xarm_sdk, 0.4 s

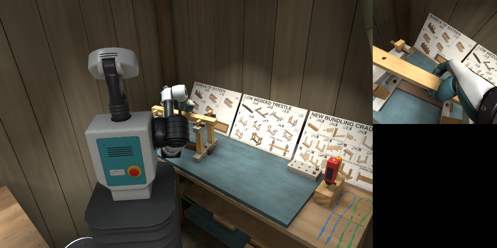R 611 -199 251, 13 22 -97, 83 -56 -1, 36, tips 15 21 125, 24 72 125, 6 72 125, -10 43 56, -22 42 51. Base. Camera -856 -235 960, 88 1 -47, -2 -100 -7
arm.set_servo_cartesian([611.5, -199.1, 251.3, -179.3, -14.8, 55.9])
arm.set_gripper_position(322)
arm.move_thumb(15.2, 20.6, 124.5)
arm.move_index(23.8, 72.0, 125.3)
arm.move_middle(6.2, 72.1, 125.4)
arm.move_ring(-9.8, 43.3, 55.7)
arm.move_little(-22.0, 41.7, 50.9)
base.move(0.0, 0.0, 0.0)

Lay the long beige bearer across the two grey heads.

arm.set_servo_cartesian([611.2, -198.7, 250.4, -179.1, -14.7, 55.9])
arm.set_gripper_position(498)
arm.move_thumb(15.2, 10.8, 124.5)
arm.move_index(23.8, 82.1, 125.3)
arm.move_middle(6.1, 81.8, 125.4)
arm.move_ring(-9.8, 40.6, 60.4)
arm.move_little(-21.6, 39.6, 55.0)
base.move(-0.1, 0.0, 0.0)
